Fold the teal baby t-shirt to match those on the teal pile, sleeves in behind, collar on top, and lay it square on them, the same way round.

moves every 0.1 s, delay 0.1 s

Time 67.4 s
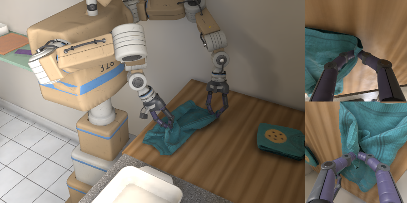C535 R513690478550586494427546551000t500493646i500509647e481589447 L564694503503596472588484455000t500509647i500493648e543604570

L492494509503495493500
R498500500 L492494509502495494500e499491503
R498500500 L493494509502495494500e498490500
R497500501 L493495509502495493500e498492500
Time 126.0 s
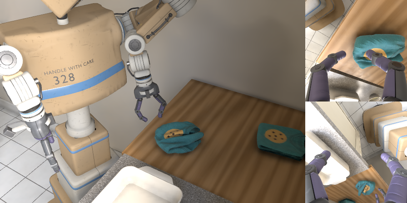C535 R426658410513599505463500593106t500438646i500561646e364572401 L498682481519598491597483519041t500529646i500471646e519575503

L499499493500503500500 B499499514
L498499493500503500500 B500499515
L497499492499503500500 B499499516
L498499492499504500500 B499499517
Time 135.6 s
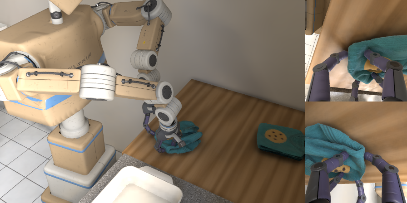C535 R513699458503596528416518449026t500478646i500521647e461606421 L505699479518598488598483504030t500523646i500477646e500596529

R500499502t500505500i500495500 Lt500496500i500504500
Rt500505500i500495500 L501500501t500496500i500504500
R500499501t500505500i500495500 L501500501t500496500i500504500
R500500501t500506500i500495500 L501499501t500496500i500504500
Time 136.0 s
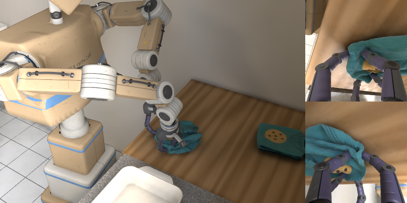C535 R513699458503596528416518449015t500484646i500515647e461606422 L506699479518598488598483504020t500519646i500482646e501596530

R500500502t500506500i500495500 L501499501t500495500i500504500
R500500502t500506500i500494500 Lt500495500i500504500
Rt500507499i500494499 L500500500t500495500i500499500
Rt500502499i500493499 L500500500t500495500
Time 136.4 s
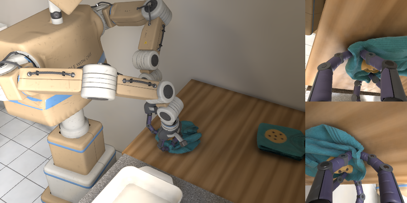C535 R514699459504596528416518449009t500487647i500513648e461606423 L507699479518598488598483504013t500515646i500485647e501596530

Ri500492499 Lt500494500
Lt500494500
Rt500503499i500496499 Lt500493497i500509497
Rt500516493i500479489 Lt500481490i500528487
Rt500528485i500463475 Lt500471481i500542474
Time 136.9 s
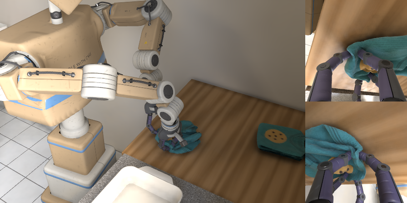C535 R514699459504596528416518449007t500487647i500510648e461606423 L507699479518598488598482504006t500509646i500486645e501596530

Rt500535477i500453462 Lt500470479i500541470
Li500540471
Ri500455463 Lt500471480
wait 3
R499494499500502500500 L499494502501498499500
R499488499500503499500 L499488503501495498500
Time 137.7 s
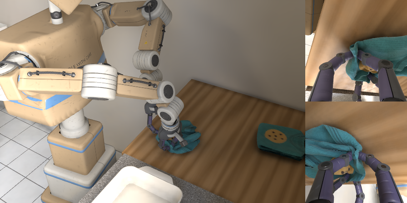C535 R514699459504596528416518450002t500489646i500508647e461606423 L507699479518598488598482504001t500507644i500490644e501596530

R499485499501504498500 L499484503500494497500
R499484499501504498500 L499484503500494497500
R500484498501504498500 L500484503500494498500
R501484499501504497500 L500484503500494498500
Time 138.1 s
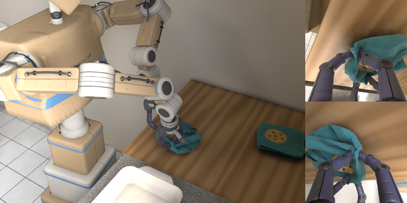C535 R515693458508595529413521455002t500489646i500508646e459601419 L507693481523597491597479514001t500507644i500490644e499592530

R503483500502505497500 L504482503501495496500
R505480501502506496500i500455464 L506481503502497495500
R505479500502507495500 L507480504501497495500
R505480501502507495500 L507480504501497495500
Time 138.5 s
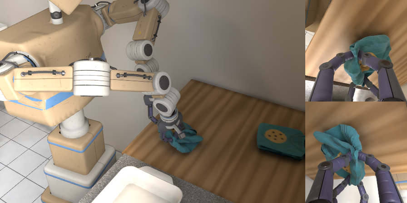C535 R517686458515594531411527462002t500489646i500508646e457597415 L509686482528596493595473518001t500507644i500490644e497587530

R506480501502507495500 L508480504501498494500e491487498
R507480501502507494500 L509480504502498494500
R508478502502507493500 L511478504502500494500
R510476502502507493500 L514476504501502493500
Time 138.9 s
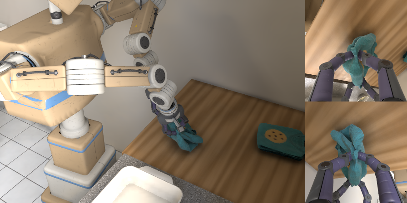C535 R520678458526591531410535472002t500489646i500508646e454594411 L514678483536593496592465521000t500507644i500490644e494581530

R512476503502506493500 L515476504501503492500
R512476502502506492500 L516476504502503492500
R511476502502507492500 L516476504502503492500
R511477502502507492500 L515477504501503492500
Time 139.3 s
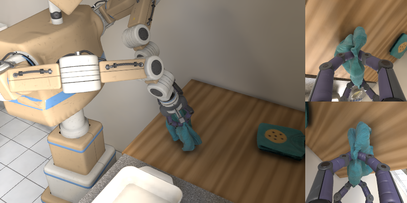C535 R526668458539587531413545482002t500489646i500508646e452590409 L521668484546589496588455516000t500507644i500490644e491575532

R509479503501506492500 L514480504501505492500
R506483502501506493500 L513484503501506492500i500539472
R505484502501507493500 L512485502500507492500
R505485501500508492500 L511485502500507492500
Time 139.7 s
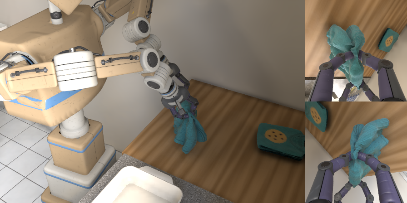C535 R530660459551582528417555491002t500489646i500508646e451588408 L528660485555583493583445509000t500507644i500490644e490571535

R505485502500507493500 L511485502500507493500
R505485502500507493500 L512485502501507493500e498493507
R505485502500507493500 L512485502501507493500
R505486502501507493500 L511485502500506493500
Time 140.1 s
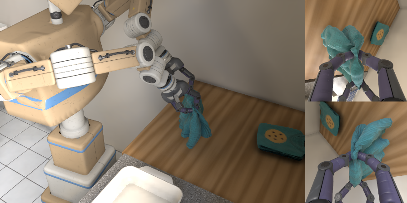C535 R533654459562576522422563500002t500489646i500508646e450586409 L533654485563577487578437500000t500507644i500490644e489568538

R503490501 L507490502500504495500
R500496501500501498500
hold
hold
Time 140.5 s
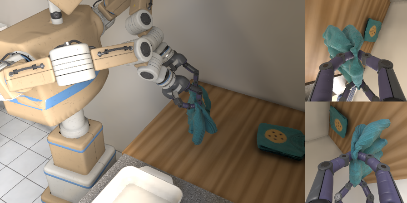C535 R535651459567572519426567504002t500489646i500508646e450585409 L536651486566573485574433496000t500507644i500490644e489567540

hold
hold
hold
hold
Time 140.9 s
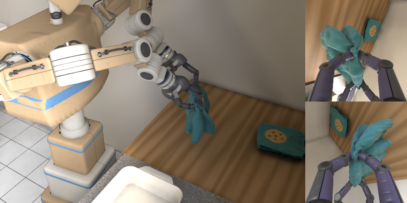C535 R535651459567572519426567504002t500489646i500508646e450585409 L536651486566573485574433496000t500507644i500490644e489567540

hold
hold
hold
hold
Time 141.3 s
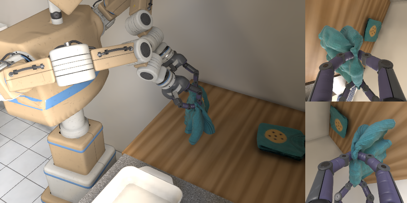C535 R535651459567572519426567504002t500489646i500508646e450585409 L536651486566573485574433496000t500507644i500490644e489567540

hold
hold
hold
hold
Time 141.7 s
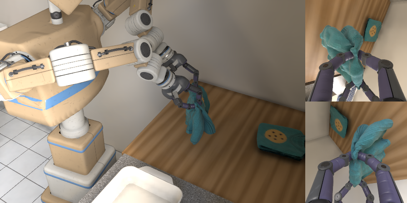C535 R535651459567572519426567504002t500489646i500508646e450585409 L536651486566573485574433496000t500507644i500490644e489567540

hold
hold
hold
R499498494499503497500 L501498494499503497500
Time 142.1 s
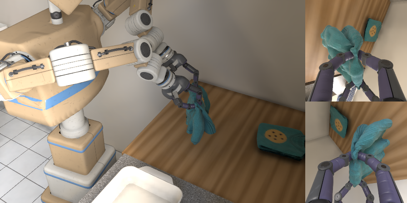C535 R535651459567572519426567504002t500489646i500508646e450585409 L536651486566573485574433496000t500507644i500490644e489567540

R500497487499506494500 L505497487498505495500
R500496484498507493500 L506496484498506493500
R500496484498506493500 L506496484498507493500
R500496485498506493500e497499496 L506496484498507493500
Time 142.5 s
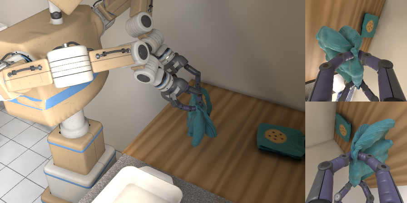C535 R535650454573567512432573508002t500489646i500508646e448585406 L539650480570568478568427492000t500507644i500490644e489569537

R500497485498507493500 L506497484498506493500
R500496485498507493500 L506497484498506493500
R500496485499507493500 L506496484498507492500e509512497
R501497485499506493500i500456465 L506496485498507492500
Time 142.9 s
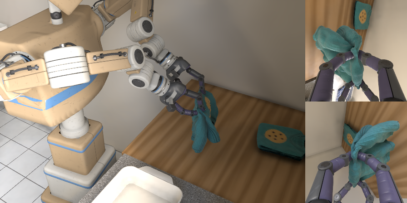C535 R536649446581558502442580513002t500489646i500507646e447585405 L542649471574559468558420488000t500507644i500490643e490572535

R501497485498506493500 L507497485498507493500
R500497485498507493500 L506497484498506493500e508512497
R500496485498507493500 L506496485498506493500e511515499
R501496485498507493500 L506496485498507493500e510513500
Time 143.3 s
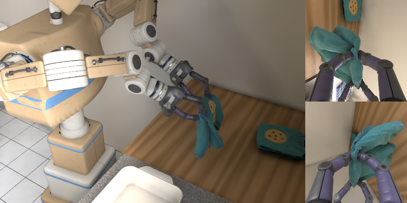C535 R537648439586551494450585515002t500489646i500507646e447586404 L545648465576552461550415485000t500507644i500490643e493577534

R501497485498507493500 L507497484498507492500e510514500
R500497485498507493500 L507496484498507492500e511515501
R500497487498506493500 L506497486498506493500e509513501
R500497492 L503497492
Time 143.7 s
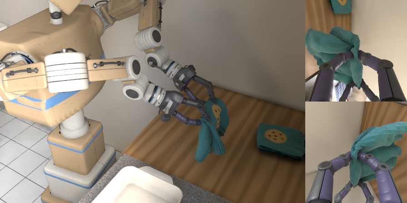C535 R538647432589542485460590517002t500489646i500507646e448587403 L548647457577542453539410483000t500507644i500490643e497582534

hold
R498498500500501499500
hold
hold
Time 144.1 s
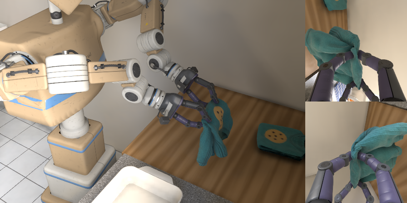C535 R538646430590539482464592517002t500489646i500507645e448588403 L549646456577540451537409483000t500507644i500490643e497582534

hold
hold
R499498502
hold
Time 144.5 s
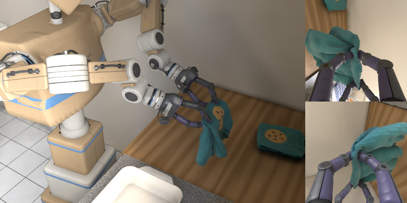C535 R538646431590539482464592517002t500489646i500507646e448588403 L549646456577540451537409483000t500507644i500490643e497582534

R499498502
R499499502
hold
hold
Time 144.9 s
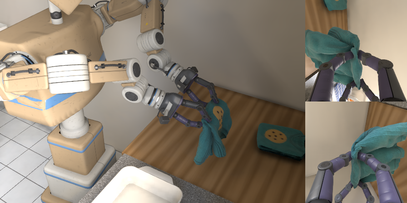C535 R538647431590539482464592517002t500489646i500507646e448588404 L549646456577540451537409483000t500507644i500490643e497582534

hold
hold
hold
hold
